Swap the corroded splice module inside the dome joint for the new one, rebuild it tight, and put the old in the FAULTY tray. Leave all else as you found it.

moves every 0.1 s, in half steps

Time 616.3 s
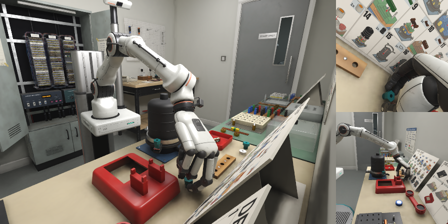C516 R515579358474596495560512421027t522542676i534591678m509590678r486557593l470555584e445481460

Ri500495500m500494500
Rt500504500i500495500m500494500
Rt500499500i500494500m500494500
Rt500503499i499498499m500498499
Rt500510497i499497498m499496497r499501498l500501498
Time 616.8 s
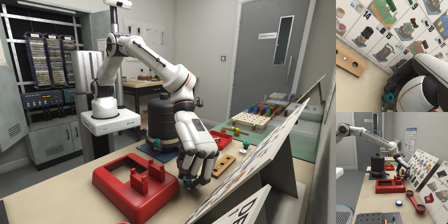C516 R515579358474596495560512421020t522542677i534584678m509582679r486557593l470555584e445481460

Rt501519495i499495498m499495496r500500496l501500496
Rt501519495i499493498m499493497r500500496l501501496
R499496502t501516496i498492498m500492497r500500496l501501496
R499492502i498491497r500500496l501501496
R499484502m500491496r500501496
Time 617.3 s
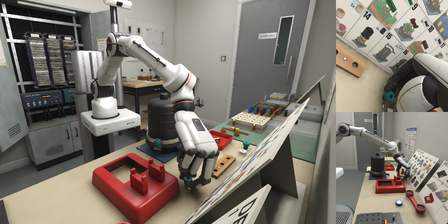C516 R515579358474596495560512421016t522547676i534585678m509583678r486557587l470557579e444481460

R497480501r500501496l500501497
R497478501r499501496l500501497
hold
Rr499501497l500501497
R499498502
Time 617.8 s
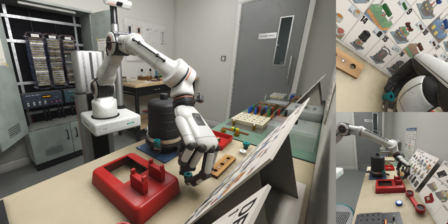C516 R515575358474596495560512421016t522546676i534585678m509583678r486558582l470558574e444480461

hold
Rr500502498l500501499
hold
R501490503500498500500
R507474508500496500500
